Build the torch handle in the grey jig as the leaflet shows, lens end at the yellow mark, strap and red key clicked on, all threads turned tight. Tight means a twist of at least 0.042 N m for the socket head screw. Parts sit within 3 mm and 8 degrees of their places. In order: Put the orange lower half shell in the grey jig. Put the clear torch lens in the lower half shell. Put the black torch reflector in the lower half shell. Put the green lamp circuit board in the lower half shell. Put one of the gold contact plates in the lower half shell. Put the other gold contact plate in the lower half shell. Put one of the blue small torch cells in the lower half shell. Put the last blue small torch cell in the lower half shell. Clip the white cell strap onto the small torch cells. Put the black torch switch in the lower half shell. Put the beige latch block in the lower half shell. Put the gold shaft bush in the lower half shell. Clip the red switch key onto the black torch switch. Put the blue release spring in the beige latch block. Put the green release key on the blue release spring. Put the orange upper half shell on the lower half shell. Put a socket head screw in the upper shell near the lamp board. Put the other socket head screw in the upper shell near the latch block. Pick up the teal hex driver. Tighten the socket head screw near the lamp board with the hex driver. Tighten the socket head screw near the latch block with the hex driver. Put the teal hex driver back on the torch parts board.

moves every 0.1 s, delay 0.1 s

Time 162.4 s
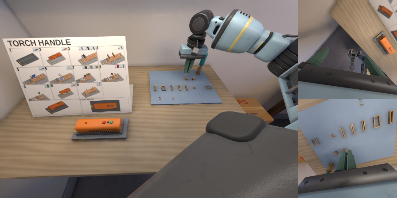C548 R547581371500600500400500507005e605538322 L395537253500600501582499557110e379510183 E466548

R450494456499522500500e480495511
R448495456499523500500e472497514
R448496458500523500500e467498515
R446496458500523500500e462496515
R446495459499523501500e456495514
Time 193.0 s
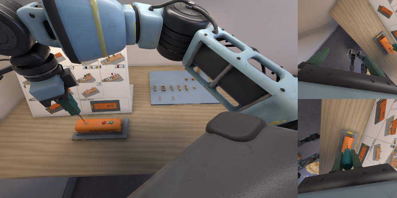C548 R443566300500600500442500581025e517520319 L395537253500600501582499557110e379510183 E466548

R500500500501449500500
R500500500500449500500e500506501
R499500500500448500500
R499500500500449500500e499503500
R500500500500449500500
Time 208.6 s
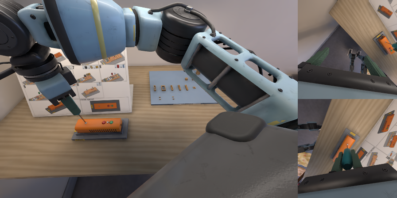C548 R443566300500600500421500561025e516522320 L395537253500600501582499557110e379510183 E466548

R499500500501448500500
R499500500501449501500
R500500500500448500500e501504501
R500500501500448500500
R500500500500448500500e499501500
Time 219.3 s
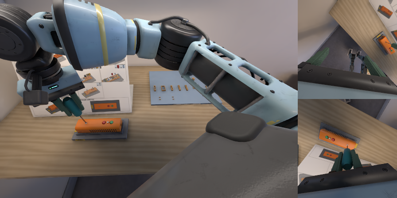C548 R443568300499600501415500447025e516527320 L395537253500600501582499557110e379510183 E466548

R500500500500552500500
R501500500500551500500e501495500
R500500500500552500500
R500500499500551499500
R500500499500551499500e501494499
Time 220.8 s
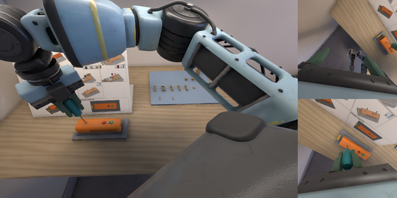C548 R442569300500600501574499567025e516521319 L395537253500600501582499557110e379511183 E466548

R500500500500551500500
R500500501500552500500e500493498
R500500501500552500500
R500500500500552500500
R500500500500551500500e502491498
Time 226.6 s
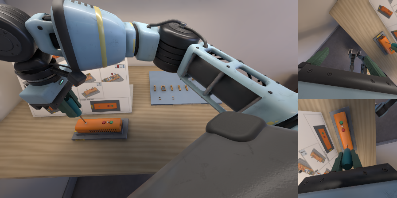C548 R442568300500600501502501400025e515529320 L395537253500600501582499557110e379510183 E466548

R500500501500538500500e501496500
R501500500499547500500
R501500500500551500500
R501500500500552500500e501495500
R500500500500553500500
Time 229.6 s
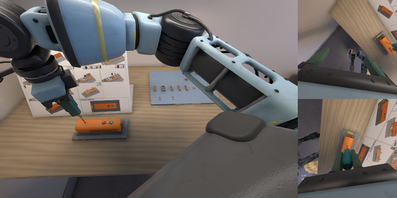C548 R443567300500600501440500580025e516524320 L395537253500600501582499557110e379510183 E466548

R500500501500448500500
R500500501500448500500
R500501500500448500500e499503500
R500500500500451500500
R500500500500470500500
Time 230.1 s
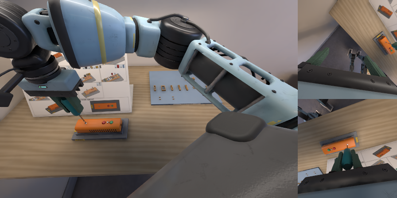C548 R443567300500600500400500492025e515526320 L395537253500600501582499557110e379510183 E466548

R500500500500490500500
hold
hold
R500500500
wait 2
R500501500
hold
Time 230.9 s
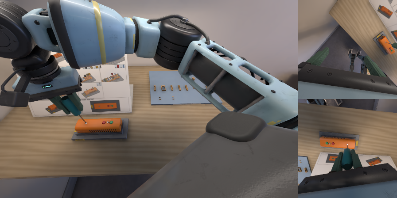C548 R443567300500600501406501466025e515527320 L395537253500600501582499557110e379510183 E466548

R500503500
R500504500
R500503500
hold
R500501500
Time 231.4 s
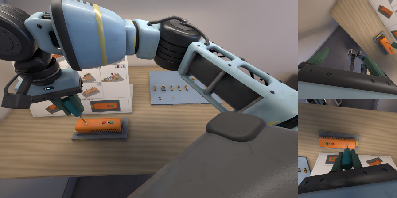C548 R442568300500600501406500466025e515528320 L395537253500600501582499557110e379510183 E466548

hold
R500501500500502500500
R500500500500511500500
R500500500500523500500
R500500500500538500500e502494500
R500500500500548500500
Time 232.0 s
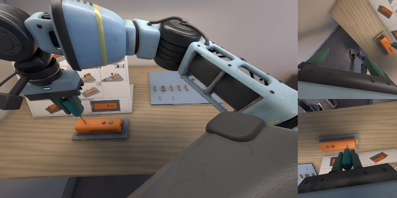C548 R442568300500600501400500491025e515528320 L395537253500600501582499557110e379510183 E466548

R500500500500552500500
R500500499500551500500
R500501499500543500500e501497500
R500502499500533500500
R500504500499529500500
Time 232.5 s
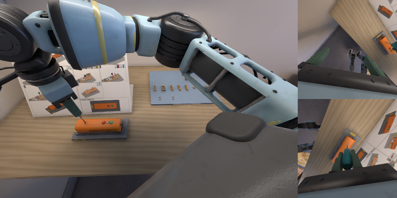C548 R442568300500600501430499572025e516525320 L395537253500600501582499557110e379510183 E466548

R500505500499529500500
R500505500499527500500e502500501
R500505499500525500500e500499500
R500505499500524500500e500499500
R500505500499524500500
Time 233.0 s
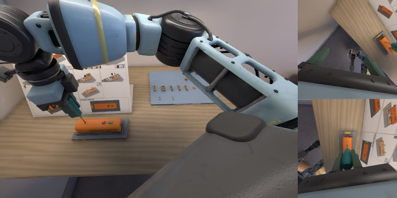C548 R442569300500600502476498597025e516524320 L395537253500600501582499557110e379510183 E466548

R500505500499524500500
R499505500499525500500
R499505500500525500500
R499505500500523500500e500498500
R500505500500517500500
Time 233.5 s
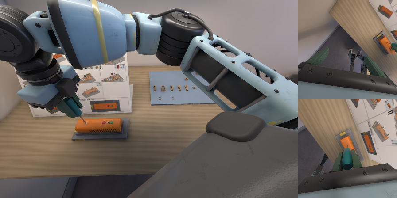C548 R442569300500600501522499597025e516524320 L395537253500600501582499557110e379510183 E466548

R500505500499512500500
R500500501500497500500
hold
hold
hold
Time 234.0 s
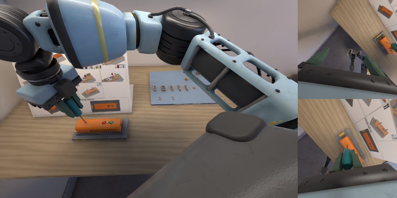C548 R443569300500600501529499596025e516523320 L395537253500600501582499557110e379510183 E466548

hold
R499502500
R499504500500501500500
R500505500500504500500
R500505500500507500500
R500505500500509500500
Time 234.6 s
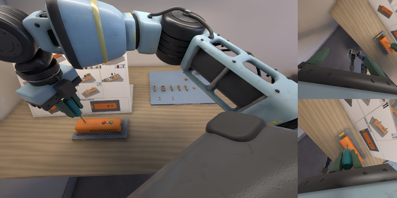C548 R442569300500600501533499594025e516523320 L395537253500600501582499557110e379510183 E466548

R500500500500499500500
hold
hold
hold
hold
R500500501
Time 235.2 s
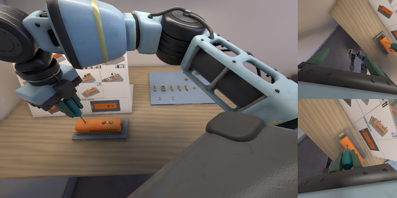C548 R442569300500600501533499594025e516523320 L395537253500600501582499557110e379510183 E466548

R500500501500497500500
R500500501500486500500
R500499501500477500500
R500499500500483500500
R500498500
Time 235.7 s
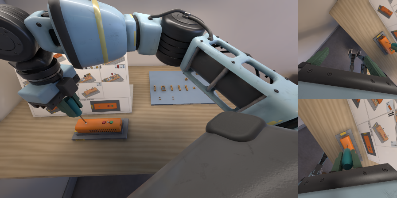C548 R442569300500600501512499599025e516524320 L395537253500600501582499557110e379510183 E466548

R500497500
R500495500
hold
hold
hold
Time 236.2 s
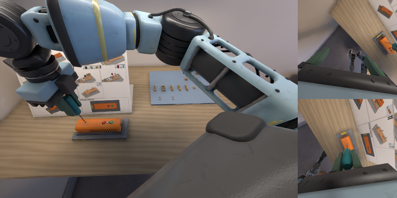C548 R442567300500600501509499600025e516524320 L395537253500600501582499557110e379510183 E466548

R500493500500496500500
R501486500500490500500
R504485500500478500500e504491500
R507489501500466500500e506493502
R509493501500457500500
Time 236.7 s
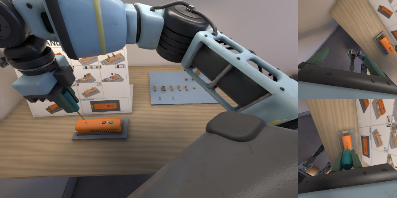C548 R444562300499600501484499599025e517521320 L395537253500600501582499557110e379510183 E466548

R510497500500453499500
R510499500501451499500
R509499501501451500500e508503505
R510499500500451500500e507502505
R510499500500451500500e509496504
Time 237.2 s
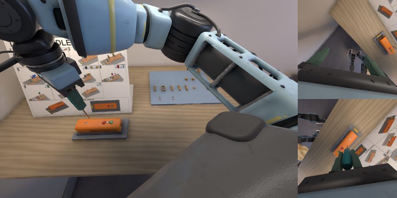C548 R449561301500600501412499548025e520523322 L395537253500600501582499557110e379510183 E466548

R510499500500451500500e511493504
R510498500500451499500e509498504
R510499501500452499500e506504504
R509499501500451500500e508501504
R509499500500451500500e511492503
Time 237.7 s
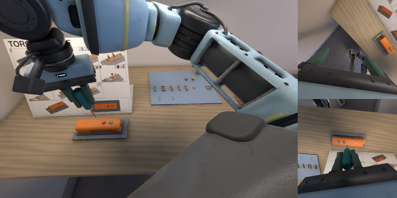C548 R455560301500600501409501458025e525522325 L395537253500600501582499557110e379510183 E466548

R510499500500451500500e509495503
R510500500500451499500e507504504
R509500501500452499500e506506504
R508502500500457500500e506507504
R507505500500463500500e506507505
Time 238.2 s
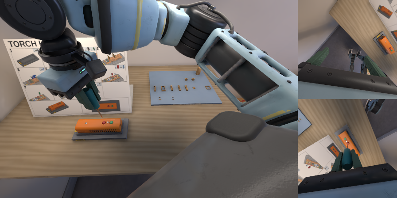C548 R460560301500600501479501402025e529522327 L395537253500600501582499557110e379511183 E466548

R506510500500472500500
R504514500500481500500
R502513500500490499500
R500510500
R500506500
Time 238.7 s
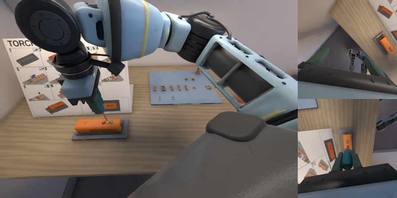C548 R462565301500600502518501402025e532527328 L395537253500600501582499557110e379510183 E466548

hold
hold
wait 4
R500500500500500501500
hold
R499502499499500501500
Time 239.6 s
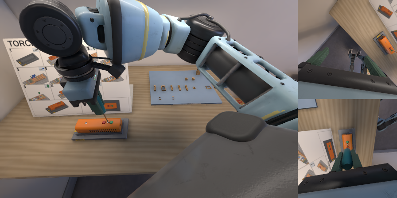C548 R462567301500600502518502402025e532528329 L395537253500600501582499557110e379510183 E466548

R499504499
R500503500
hold
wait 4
R500500501
R501499501
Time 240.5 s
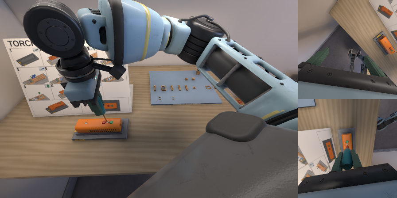C548 R462567301499600501518501402025e532528329 L395537253500600501582499557110e379510183 E466548

R501498500
R500499500
R500502500
R500504500
R500503500
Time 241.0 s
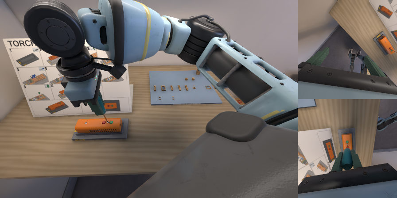C548 R462567301499600501518501402025e532528329 L395537253500600501582499557110e379510183 E466548

hold
hold
R500501500501512500500
R500500500500525500500e502495500
R500500501500537500500
R500500501500547500500
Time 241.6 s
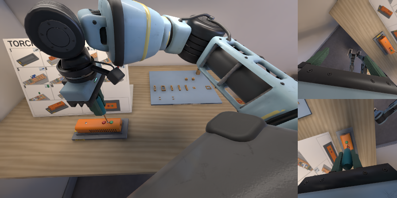C548 R462568301499600501492501400025e532528329 L395537253500600501582499557110e379510183 E466548

R500500500500552500500e500493499
R500500500500552500500
R500500500500552500500
R500500500499552500500e500494499
R500500500499552500500
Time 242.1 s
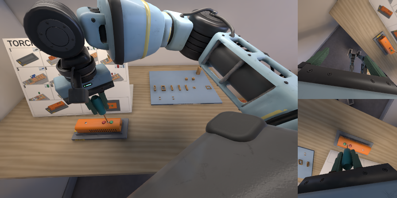C548 R462567301499600501413500451025e533525329 L395537253500600501582499557110e379510183 E466548

R500500500500552500500
R500500499500552500500e502492499
R500500499500552500500
R500500500499552500500
R500500500499552500500e500492498
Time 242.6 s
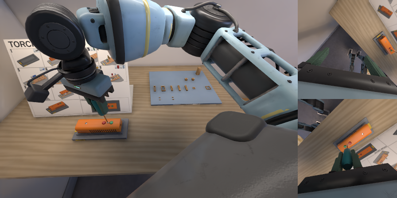C548 R462568301499600501412499547025e534522328 L395537253500600501582499557110e379511183 E466548

R500500500499552500500
R500500500500552500500
R500500500500551500500e502490498
R499500500499552500500
R499500500499552500500
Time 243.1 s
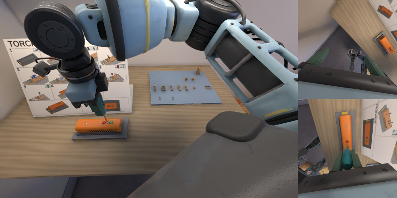C548 R462568301499600501491499600025e534517327 L395537253500600501582499557110e379510183 E466548

R499500500500552500500e500491497
R500500500500552500500
R500500500500552500500e501490497
R500500500500551500500
R500500500500552500500e500489496
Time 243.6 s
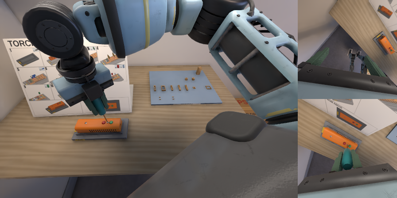C548 R462568301499600501579500561025e535513326 L395537253500600501582499557110e379510183 E466548

R500500501500552500500
R500500501500553500500
R500500501500552500500e501488495
R500500501500552500500
R500500500500551500500
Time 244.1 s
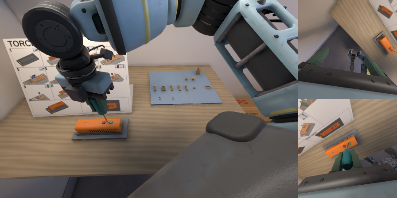C548 R462567301499600500594501467025e535507324 L395537253500600501582499557110e379510183 E466548

R500500500500545500500e500489495
R500500500501512500500
R500500500501478500500
R500499500500470500500
R500498501500477500500e502503502
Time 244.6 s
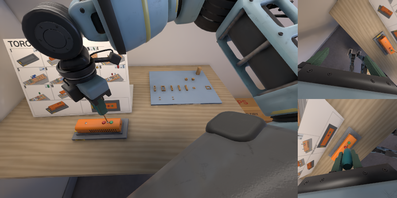C548 R462568301499600501583501445025e535504323 L395537253500600501582499557110e379510183 E466548

R500496500500482500500
R500495500500481500500
R500497500500469500500
R500499500500456500500e500509504
R500500500500450500500
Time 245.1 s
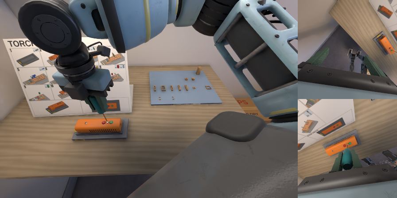C548 R462566301499600501600501492025e535507324 L395537253500600501582499557110e379510183 E466548

R500500500500449500500e501509504
R501501500500449500500
R500500499500448500500
R500501500500448500500e497509502
R500500500500449500500
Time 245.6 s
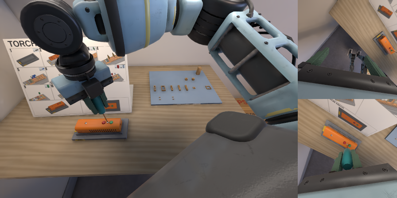C548 R462566301499600500562501579025e535513326 L395537253500600501582499557110e379510183 E466548

R501500500501449500500
R500500500501448500500e499507502
R500500500500449500500
R500500500500449500500
R500501500500449500500e498507501
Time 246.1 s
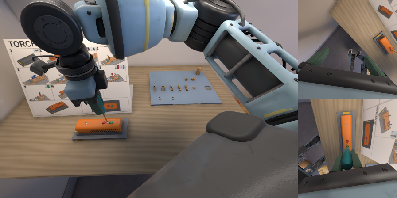C548 R462566301500600500469500595025e534518327 L395537253500600501582499557110e379510183 E466548

R500500500501448500500
R500500500501448500500
R500500500500448500500e498507501
R499500500500448500500
R500500500500448500500e500505501
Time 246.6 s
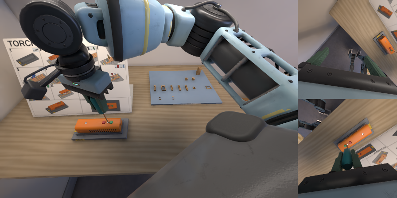C548 R462566301500600501403500526025e533522328 L395537253500600501582499557110e379510183 E466548

R500501500501449500500
R499499501501449501500
R500500500500448500500e500505501
R500501500500449500500
R500500500500449500500
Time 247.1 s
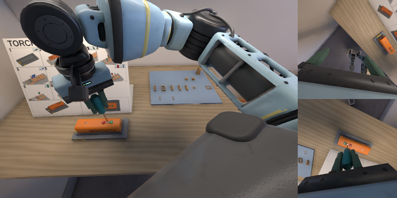C548 R462566301499600501426500433025e533525328 L395537253500600501582499557110e379510183 E466548

R500500500501448500500e498505500
R500500500501449500500
R500500499500452500500e499503500
R500500500500470500500
R500500500500489500500
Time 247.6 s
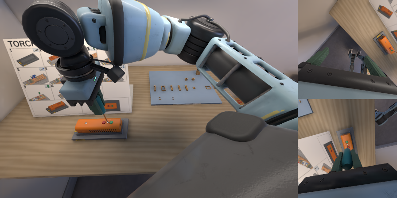C548 R462567301499600501508501400025e532528329 L395537253500600501582499557110e379510183 E466548

hold
hold
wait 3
R499500500
R499501500
R500503500
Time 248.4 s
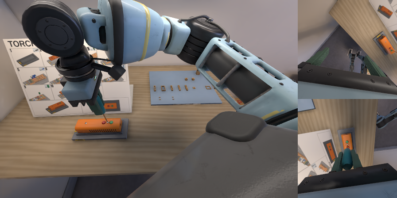C548 R462567301499600501512501401025e532529329 L395537253500600501582499557110e379510183 E466548

R500504500
R500503500
hold
hold
hold
